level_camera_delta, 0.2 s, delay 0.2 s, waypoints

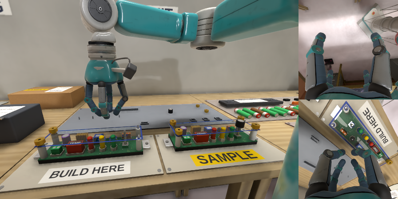R -106 123 299, -1 100 1, -99 -1 -13, 24, tips 0 -19 124, 19 0 123, 0 19 123, -19 0 123. L -446 -91 -215, 0 100 0, 70 0 72, 126, tips 0 73 123, 73 0 123, 0 -73 123, -73 0 123. Base. Head -46 17. Camera 1057, 0 29 96, 100 0 0

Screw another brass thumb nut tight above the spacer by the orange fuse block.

R580500560500459499503t500498500i501500500m500502500r499500500 L500500500500500500500 B500500500 E502500
